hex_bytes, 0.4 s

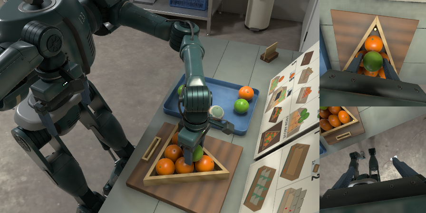R -243 503 512, 0 100 0, -51 0 -86, 110. L 67 690 527, 0 100 0, -55 0 -83, 58. Base. Camera 781, -3 69 72, 100 5 0

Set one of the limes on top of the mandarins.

8008008008008008000008037DA74A80180280F79C800800800
